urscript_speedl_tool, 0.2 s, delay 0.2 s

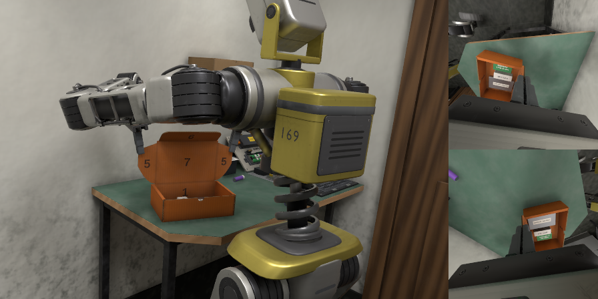R 48 270 1267, -20 98 -7, 39 2 -92, 2. L -242 270 1138, 17 98 12, -45 -4 89, 2. Base. Camera 1257, 2 21 98, 100 -8 0

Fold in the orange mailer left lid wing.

speedl(in_tool([-0.005, 0.052, 0.001, 0.24, -0.01, 0.96]), a=5) # right
rq_move(255) # right
speedl(in_tool([-0.004, -0.047, -0.004, -0.20, -0.01, -0.85]), a=5) # left
rq_move(255) # left
set_base([0.000, 0.000, 0.00])
